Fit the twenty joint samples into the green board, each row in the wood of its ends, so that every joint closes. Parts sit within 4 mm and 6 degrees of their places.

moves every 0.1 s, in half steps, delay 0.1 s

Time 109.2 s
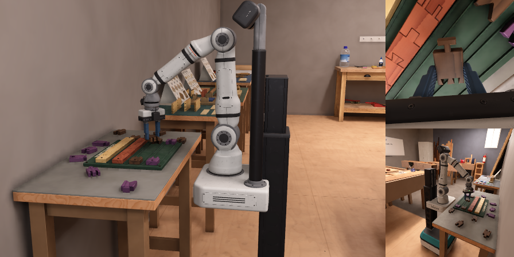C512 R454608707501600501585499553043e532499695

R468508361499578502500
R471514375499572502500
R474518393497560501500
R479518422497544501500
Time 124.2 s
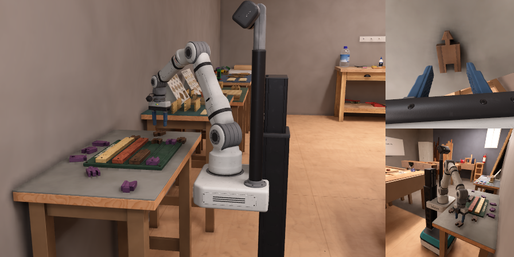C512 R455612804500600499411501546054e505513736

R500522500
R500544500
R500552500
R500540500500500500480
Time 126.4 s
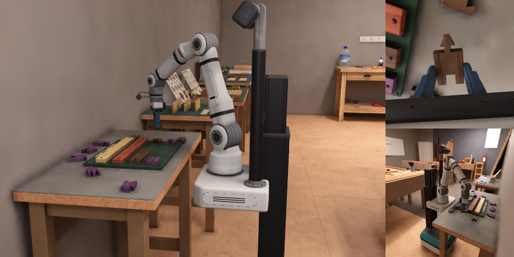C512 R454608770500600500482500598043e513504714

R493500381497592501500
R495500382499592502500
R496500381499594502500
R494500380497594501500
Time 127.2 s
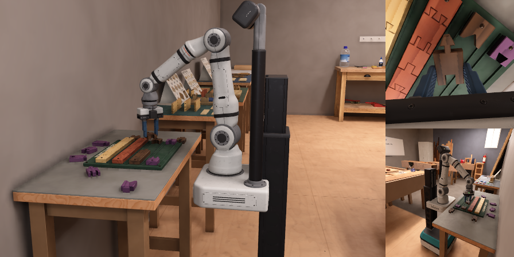C512 R452608721501600500591499541043e526499697

R493516410498570499500
R494518435498552499500
R498516456499534502500
R498510477499518502500
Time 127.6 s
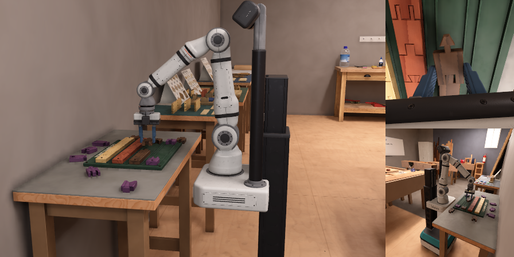C512 R451611703501600500600499492043e526499695

hold
hold
hold
hold
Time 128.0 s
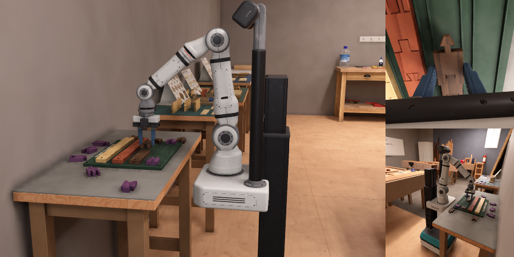C512 R450612700501600500599499484043e526499695

R500502500
R500504500
R500508500
R500510500
R500510500
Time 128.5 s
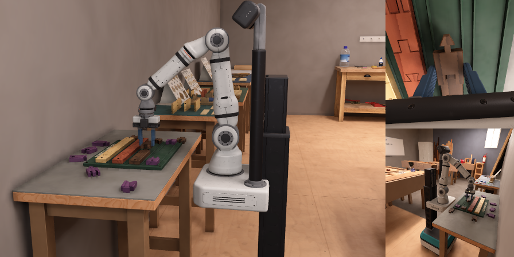C512 R450613700501600500599499484043e525499695

R500510500
R500510500
R500510500
R501510498
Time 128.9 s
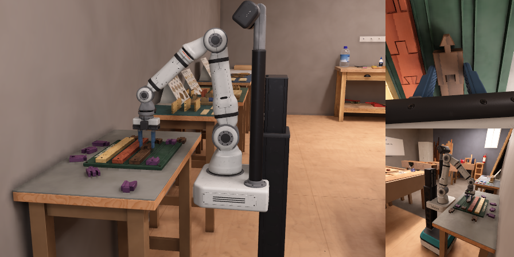C512 R450616700501600500599499484043e523500695

R501510498
R498510499
R499508502
R500506500
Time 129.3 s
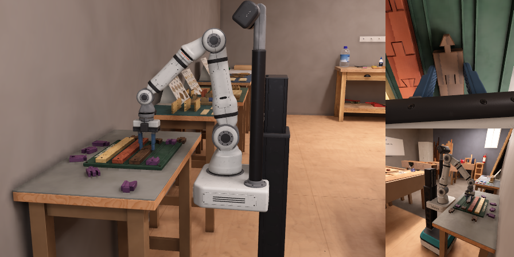C512 R450618699501600500599499484043e522500695

hold
hold
R500500500500500500511
hold
hold
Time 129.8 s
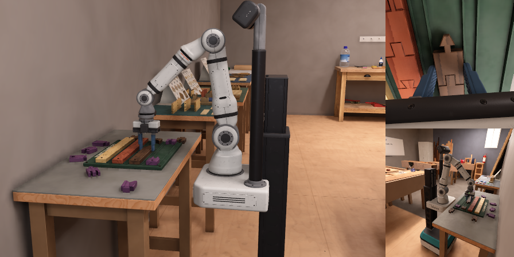C512 R450618700501600500599499484043e521500695

hold
hold
hold
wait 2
R500480500
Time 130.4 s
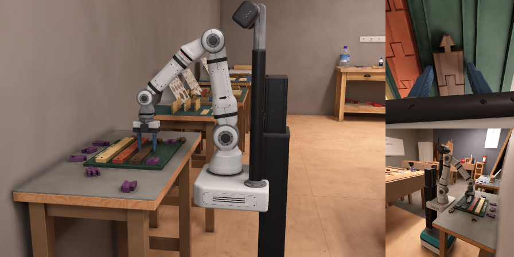C512 R450618700501600500599499484054e521500695

R502460504
R513456520
R527466543
R542478572
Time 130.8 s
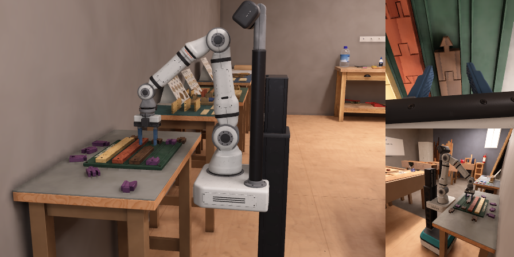C512 R452612702501600500599499484054e526499695

R554484594
R560490603
R561496605501498498500
R561500605
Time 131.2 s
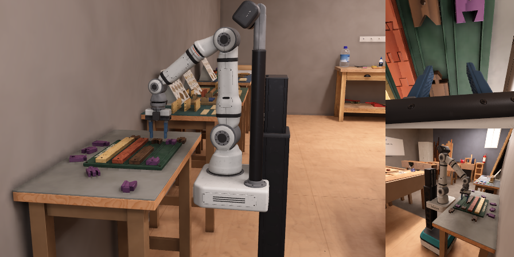C512 R463609721500600499599500484054e535499694

R562502607503498499500
R562504607
R562506604
R554510594
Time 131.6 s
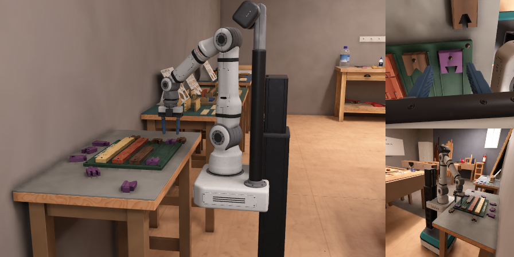C512 R475609742500600499599500485054e536499694

R545512581
R533512559501498498500
R522512540
R510508521
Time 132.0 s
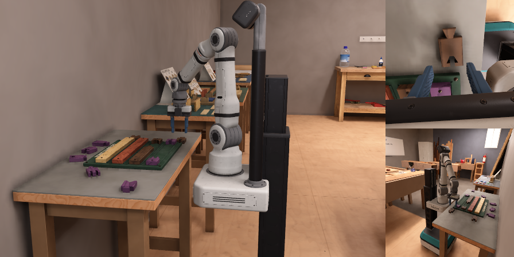C512 R484611757500600498599500486054e532499698

hold
hold
hold
hold
R500522500
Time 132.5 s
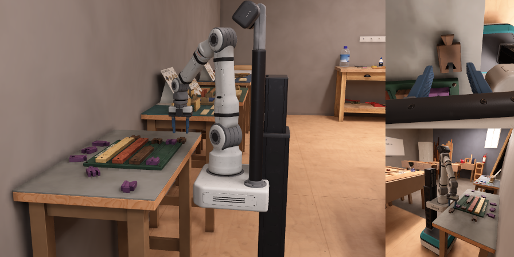C512 R485612759500600499599500486054e531499699

R502544501
R502550501
R500540500500500500480
R501524498
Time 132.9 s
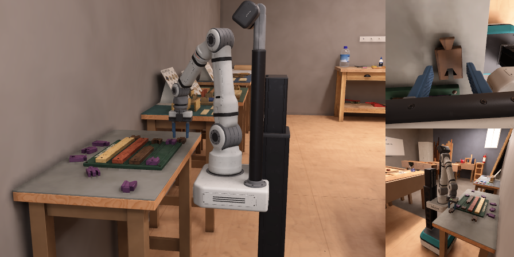C512 R485619759500600499599499486054e528500703

hold
R500502500
hold
hold
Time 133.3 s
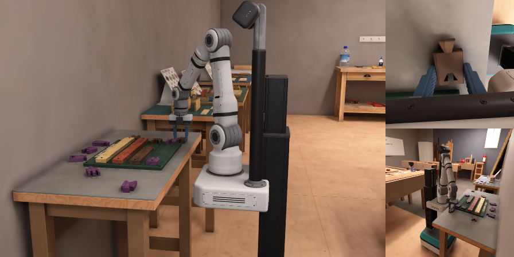C512 R485622759500600499599500486044e527500705

hold
hold
R500472500
R498444496
R487434480
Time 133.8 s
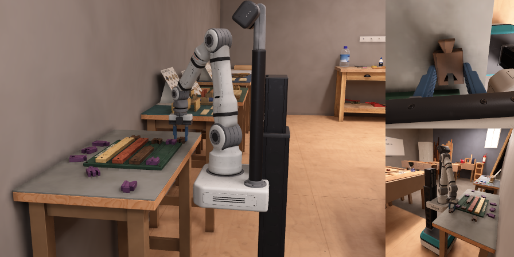C512 R485621759501600499599499486043e527500704

R471448460
R452466434
R439476413500502500500
R431486404
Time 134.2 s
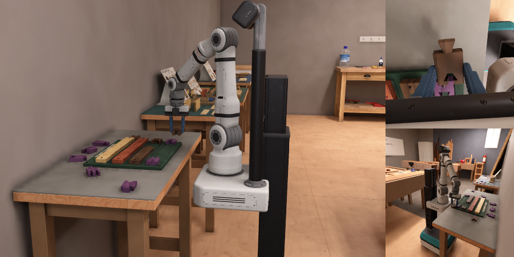C512 R479609751501600499599499486043e533499696

R430496402
R430504402497502501500
R433508405
R438514415
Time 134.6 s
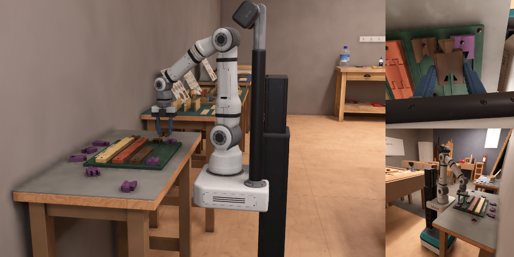C512 R465608731501600500599499485043e534499695

R447516428499502502500
R461518446
R473516464
R487510482
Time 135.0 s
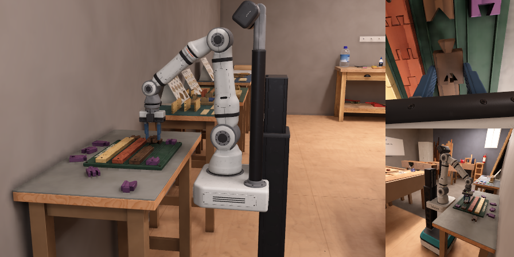C512 R454611716501600500599499484043e528499696

R494504494
hold
R500500500
hold
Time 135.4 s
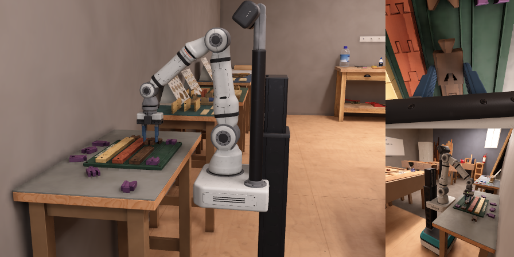C512 R453612714501600500599499484043e526499696

R500502500
R498506499
R498508499
R500510500
R503510499
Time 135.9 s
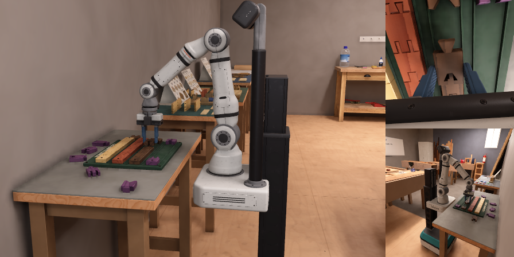C512 R452613714501600500599499484043e525499697

R500510500
R500510500
R500510500
R500510500
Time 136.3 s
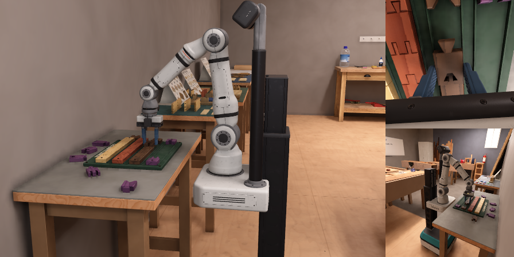C512 R453615714501600500599499484043e524500697

R500510500
R500510500
R500508500
R500506500
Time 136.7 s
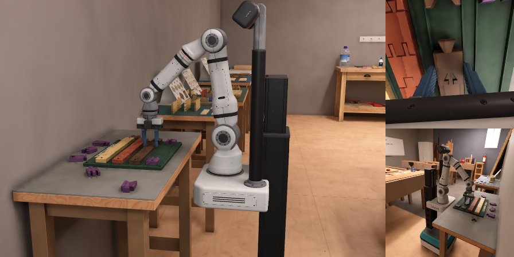C512 R453618714501600500599499484043e522500697

hold
hold
R500500500500500500511
hold
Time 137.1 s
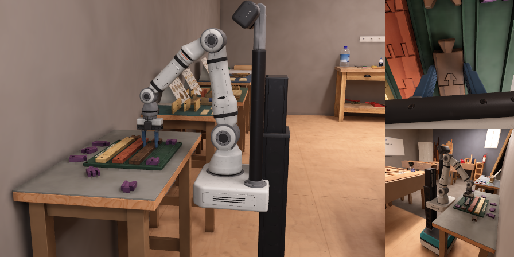C512 R453618714501600500599499484043e522500697

hold
hold
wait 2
R500480500
R500462504
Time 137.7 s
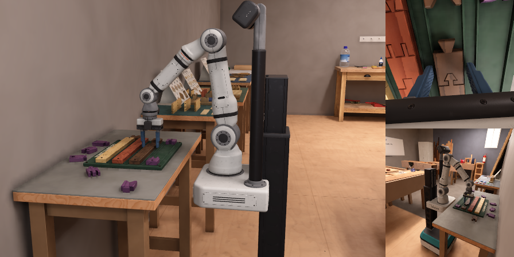C512 R453618714501600500599499484054e522500697

R489456524
R476466551500498500500
R458478587500496500500
R449486612500494500500
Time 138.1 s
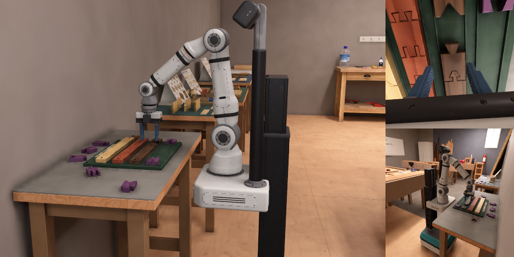C512 R450611719501600500599499484054e524500697

R444492624500494500500
R443498625500494500500
R442502627502494501500
R443506625503494499500
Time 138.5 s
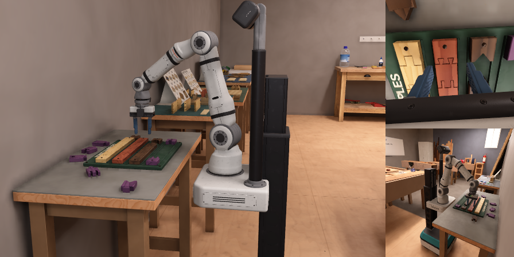C512 R439609743501600498599499488054e511503707

R449510612503494499500
R458514594
R470514569502498501500
R480512546502498501500
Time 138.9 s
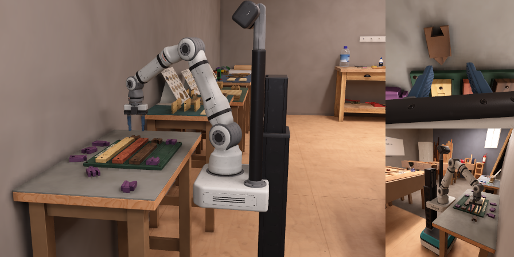C512 R429611766501600499600499492054e497510720

R488506523
hold
hold
hold
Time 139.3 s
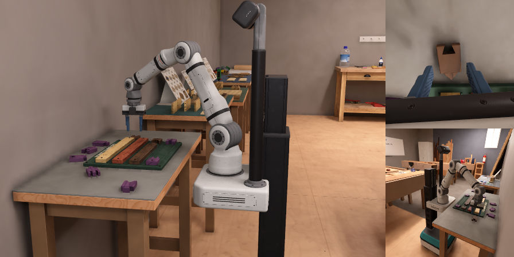C512 R426612772501600499600499493054e494513724

hold
hold
R500522500
R500544500
R500552500
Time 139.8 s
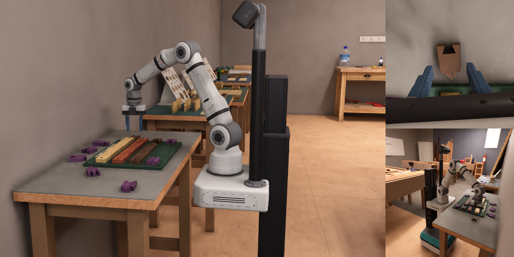C512 R426614772500600500600500493054e494513724

R500540500500500500480
R502522501
R500510500
hold
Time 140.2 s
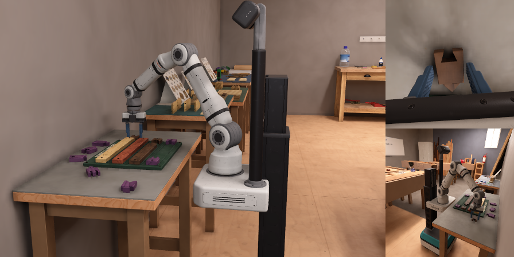C512 R426622772501600499600499493049e491515726

hold
hold
hold
R500472500
R501444498500496500500
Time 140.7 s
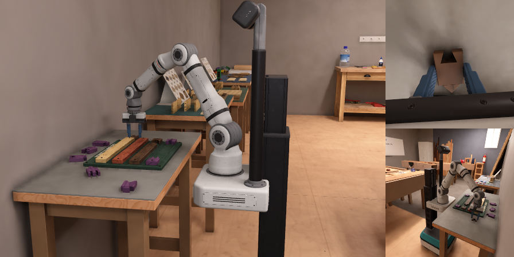C512 R426622772501600500600499493043e491515726

R508434491500480500500
R516448479500458500500
R523464467500432500500
R530474457500412500500
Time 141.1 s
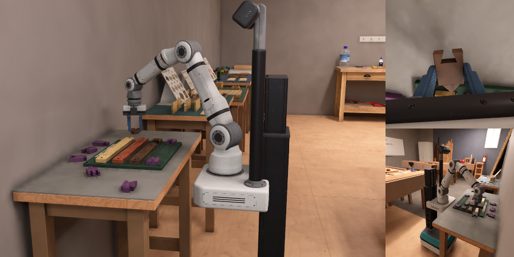C512 R427611770501600500600500507043e496511722

R533486452500402500500
R533494452498400499500
R533498452498400499500
R533498452500400500500
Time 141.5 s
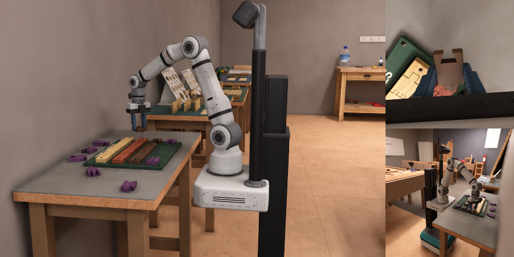C512 R434608761500600500574500567043e503507715

R533498452500400500500
R535498453501400498500
R533500452501400498500
R533500452500400500500
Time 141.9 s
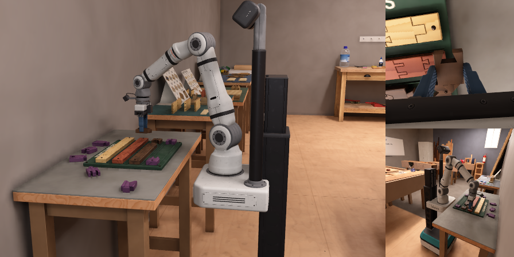C512 R441608751500600500512500599043e510503709

R533500452500400500500
R533502452498400499500
R533504452498400499500
R532508454500402500500
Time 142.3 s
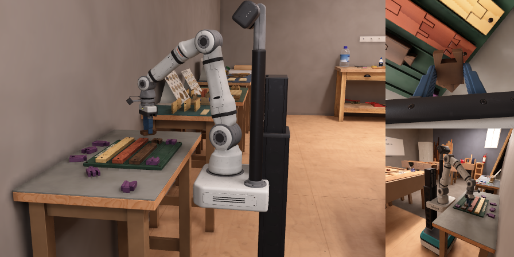C512 R448608741500600500444500583043e518501703

R529512459500412500500
R525514464500426500500
R517516473500444500500
R512514481500462500500
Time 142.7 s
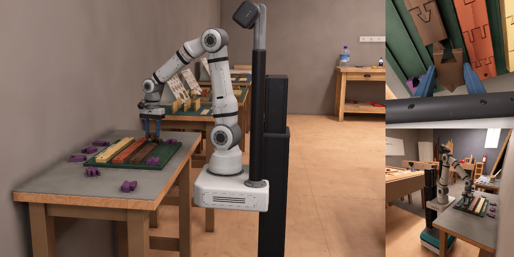C512 R454610732501600500406501533043e524500700

R505510492498480499500
hold
hold
hold
